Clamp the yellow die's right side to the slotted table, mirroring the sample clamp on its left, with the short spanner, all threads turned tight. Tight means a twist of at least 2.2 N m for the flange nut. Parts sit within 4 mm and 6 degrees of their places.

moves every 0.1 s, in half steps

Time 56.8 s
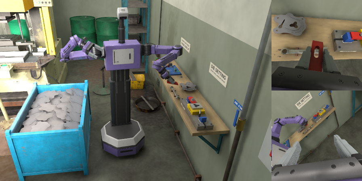C527 R433647689588544483467531411094e342675748 L589716701570571497495500400034e604664766

B559499483
B562499482
B564499482
B566499481
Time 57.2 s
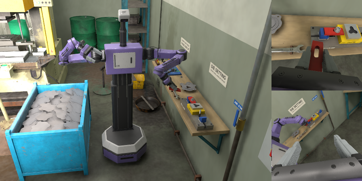C527 R432647665587544478462531413094e344675729 L589716669570571493490500400034e607664733

B569499480
L498498499 B571499480
B572498479
B573498478
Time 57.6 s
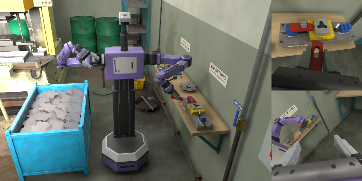C527 R430647638586544473457531415094e347675708 L587716632569571489484500401034e609664695

B575498479
B576499481
B576498479
B576498478
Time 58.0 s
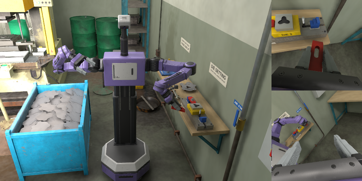C527 R427648609584544467452531418094e347675684 L583716593569571484478500403034e609664654

B577498478
B577498480
R497500501 B577498478
B576498479
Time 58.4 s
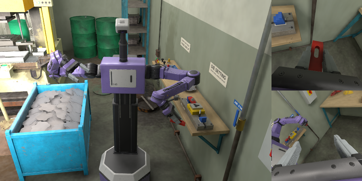C527 R420648580581544462446531422094e347675660 L575716553567571480471500404034e605664613

B575499480
B574499480
B572498479
B571498478
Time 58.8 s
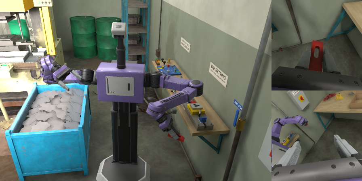C527 R413648552579544457441531425094e344675637 L565716515566571475465500406034e599664573

B569499481
R499500502 B567499483
B565499481
B563499481
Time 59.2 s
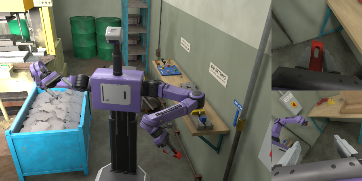C527 R405648527576544452437531429094e341675616 L555716482564571472460500408034e592664537

B560499483
B557499484
B554499485
B551499486
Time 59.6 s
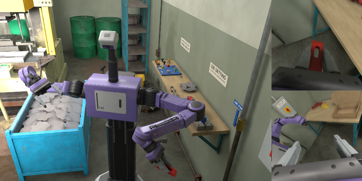C527 R396648506574544448434531432094e337675598 L544716453563571469455500411034e584664507

B548499486
B544499488
B540499489
B536499491
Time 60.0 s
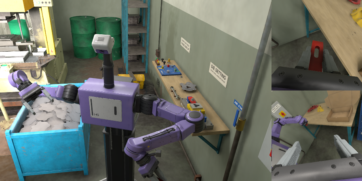C527 R389648490571544446431531435094e334675584 L534716432562571466452500412034e576664484

B533499491
B529499493
B525500494
B520500496
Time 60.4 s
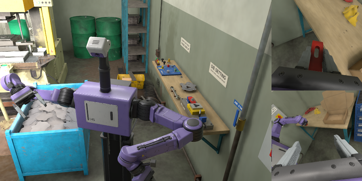C527 R384648480570544444429531436094e331675575 L528716418561571465449500414034e571664469

B516500496
B512500496
B507500496
hold
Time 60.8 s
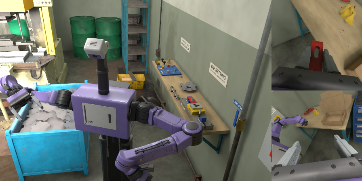C527 R382648475570544443429531437094e330675571 L525716412561571464449500414034e569664463

B501500500
B502500505
B503500511
B504500517
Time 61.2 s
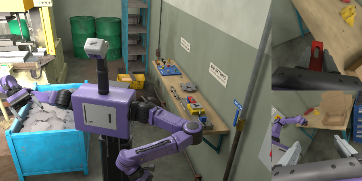C527 R383647474570544444430531436094e329675568 L527716413561571465450500413034e570664464

B506500523
L502498501 B507500529
B508500534
B509500538
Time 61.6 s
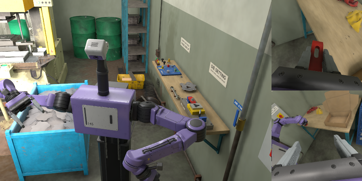C527 R388648465575544450435531431094e327675555 L537716415564571470457500410034e576664470

R501500498 L501498503 B511500542
R501500498 B512500547
B513500552
B513500557
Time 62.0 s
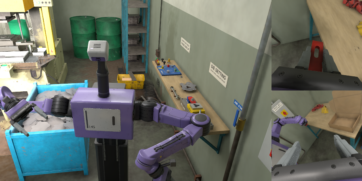C527 R399648451581544460445531422094e326675532 L553716422567571479470500405034e584664481

B514501561
B516501565
R502500501 L502498501 B517501568
B518501571
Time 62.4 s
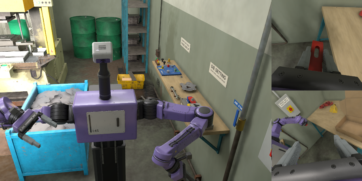C527 R416647434587544476460531414094e330675501 L573716435570571491488500401034e593664499

B518501575
B519501579
B520501582
B520502584
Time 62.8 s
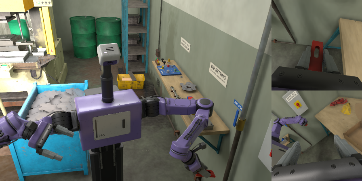C527 R441648419590544496481531407094e342675465 L594716454570571507510500401034e599664521

L499498502 B521502586
L499498502 B521502587
B521502587
B521502589
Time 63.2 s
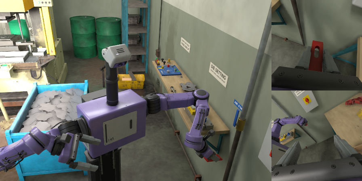C527 R472648409588544519505531405094e365675428 L611716482566571525535500406034e599664548

R499498502 B522502589
L499498502500498500500 B522502589
B522502589
B522502589
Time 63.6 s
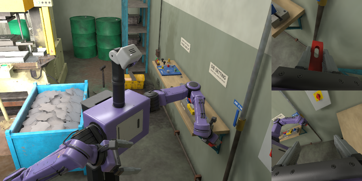C527 R506648407580544541529531410094e397675398 L621716514557571541558500419034e592664574

B522502588
B522502587
B521502586
B521502584
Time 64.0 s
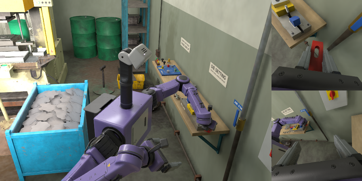C527 R539648414567544560551531420094e436675377 L623716547544571555578500437034e579664598

L498498499 B520502582
B520502579
B519502577
B519502574
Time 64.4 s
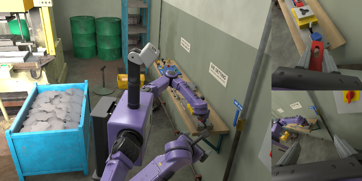C527 R567648428550544574569531435094e476675367 L617716577530571564590500457034e562664616

B518502571
B517502568
B516502564
L499496497 B515502560
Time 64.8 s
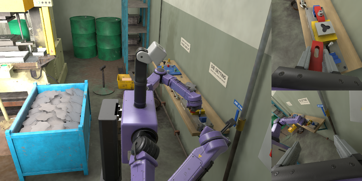C527 R588648445534544583581531451094e512675367 L606716601516571568597500477034e544664628

B514501556
B513501553
B512501549
B511501545
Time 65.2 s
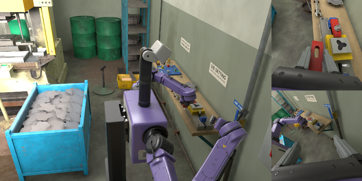C527 R602648461520544588588531464094e539675372 L594716618505571570600500493034e529664634

B510501540
B509501536
R497500497 L501498498 B507501531
B506501526
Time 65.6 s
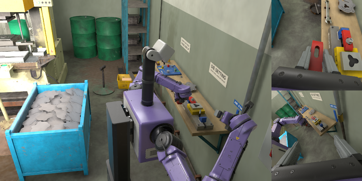C527 R609648473510544589591531474094e557675377 L585716628497571570600500504034e519664638

B505501521
B504501515
R499500497 L501498498500502500500 B502501510
hold
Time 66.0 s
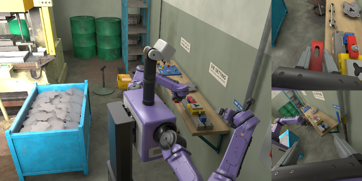C527 R612648479506544590593531478094e564675380 L581716632494571570600500508034e514664638

hold
L499496497
hold
hold
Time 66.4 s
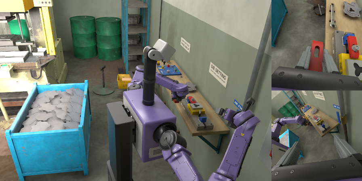C527 R612648478506544590593531479094e564675381 L580716632494571570600500508034e514664638

L511498494 B500500500
L526498485498500499500
L553500470496498498500
L580500457494498500500
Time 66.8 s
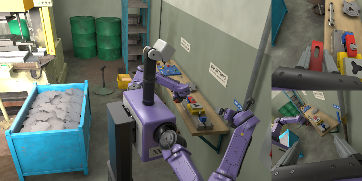C527 R612648479506544590593531479094e564675381 L584716630494572569600500508034e518664638

L606502446492496499500
L621502437492496499500
L628502431490496498500
L628502429490496498500
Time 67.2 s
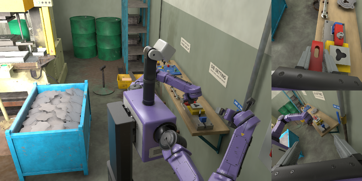C527 R612648479506544590593531478094e564675381 L602717621492575566599501511034e537664631

L622502433490498498500
L613500440493498497500
L589500452494498498500
L563498467
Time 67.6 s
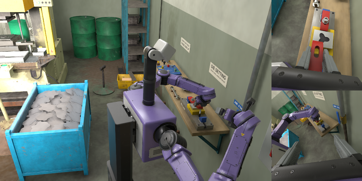C527 R612648478506544590593531478094e564675381 L621717611491578562599501513034e553665620

L534498481496500498500
hold
L503498497
hold
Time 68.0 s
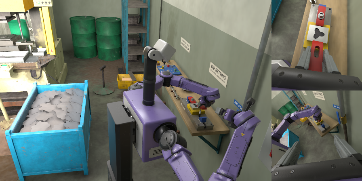C527 R612648478506544590593531479094e564675381 L625717609492579561599500513034e557666617

hold
hold
L500504500
L498514499
L498528499501500498500
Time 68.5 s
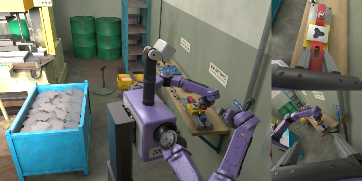C527 R612648478506544590593531479094e564675381 L625718609492579561599500513034e557667617

L498536499
L498536499
L500526500
L500516500
